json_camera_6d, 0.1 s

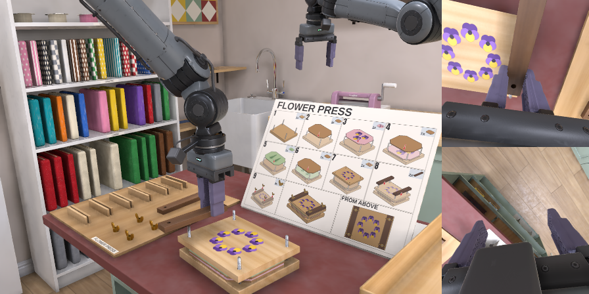R 294 -262 1267, 3 91 41, 97 -13 21, 94. L -18 123 828, 5 96 26, -61 -18 77, 25. Base. Camera 1286, -4 -97 -26
{"right": {"position": [0.294, -0.262, 1.267], "rotation": [-0.248, -0.393, 0.885, 0.968, -0.129, 0.214], "gripper": 0.094}, "left": {"position": [-0.018, 0.123, 0.828], "rotation": [-0.790, 0.197, -0.581, -0.611, -0.180, 0.771], "gripper": 0.025}, "base": [0.000, 0.000, 0.000]}

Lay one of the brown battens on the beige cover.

{"right": {"position": [0.294, -0.262, 1.267], "rotation": [-0.248, -0.393, 0.885, 0.968, -0.130, 0.214], "gripper": 0.094}, "left": {"position": [-0.015, 0.122, 0.831], "rotation": [-0.790, 0.197, -0.581, -0.612, -0.180, 0.770], "gripper": 0.000}, "base": [0.000, 0.000, 0.000]}
